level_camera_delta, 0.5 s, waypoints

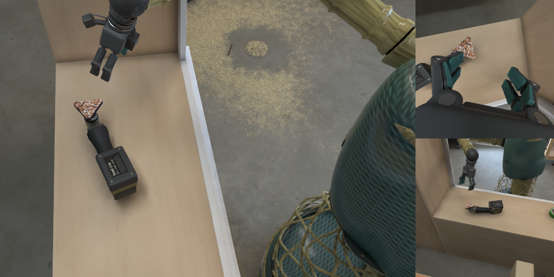R -209 847 849, -31 95 11, 32 0 95, 90. Camera 1846, 4 81 59, 100 -5 0

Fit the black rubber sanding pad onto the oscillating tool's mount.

R527487516500484500500
